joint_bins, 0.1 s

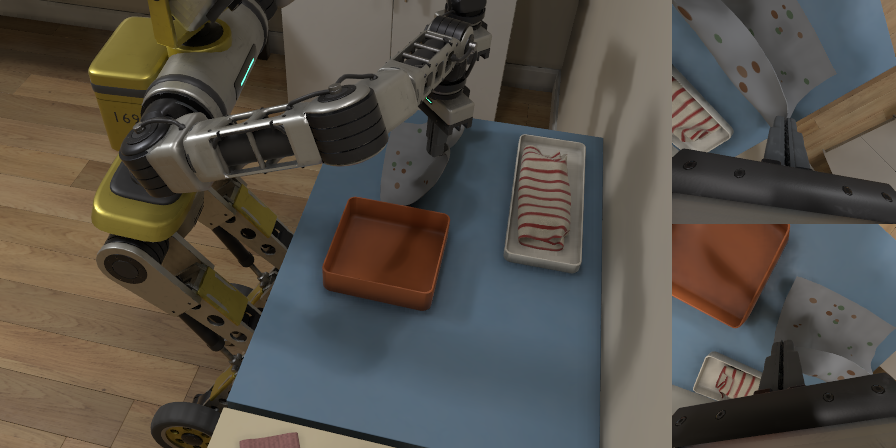R joints 114 9 -105 87 115 -81 32, 425 17 135, -1 0 -100, -64 77 0, 2. L joints 111 48 -102 101 -75 91 -88, 442 217 134, -1 0 -100, -65 76 1, 2. Torso joints 288. Base. Camera 446 -933 939, -14 67 -73, 98 19 -1

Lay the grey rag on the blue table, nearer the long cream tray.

122 125 126 117 125 128 120 2 122 122 127 116 125 125 122 5 128 128 128 128
